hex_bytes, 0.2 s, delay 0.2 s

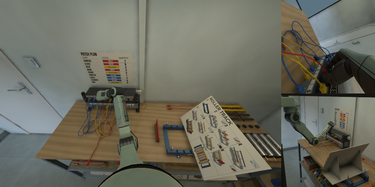R -318 610 606, -17 83 53, -98 -17 -5, 0, tips 22 43 148, 22 71 151, 8 55 75, -14 52 67. Base. Head 0 41. Camera 782, 0 66 75, 100 0 0

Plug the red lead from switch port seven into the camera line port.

80180D80691D823748FEC800800800800800800800800800800800800800800800800800
